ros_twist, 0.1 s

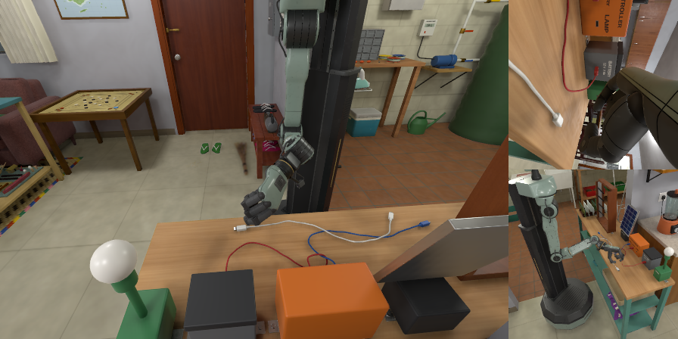R 520 186 70, 65 -50 -57, 67 73 12, 13, tips 22 33 129, 23 79 131, 7 52 89, -13 48 79. Base. Camera 837 583 557, -57 -62 -55, -73 68 -1

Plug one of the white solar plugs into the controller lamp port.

twist: {linear: {x: 0.017, y: -0.031, z: -0.140}, angular: {x: 0.00, y: 0.00, z: 0.44}}
gripper: {position: 0.014}
thumb: {thumb_x: 0.000, thumb_y: 0.000, thumb_z: 0.000}
index: {index_x: 0.000, index_y: 0.000, index_z: 0.000}
middle: {middle_x: 0.000, middle_y: 0.000, middle_z: 0.000}
ring: {ring_x: 0.000, ring_y: 0.000, ring_z: 0.000}
cmd_vel: {linear: {x: 0.000, y: 0.000}, angular: {z: 0.00}}
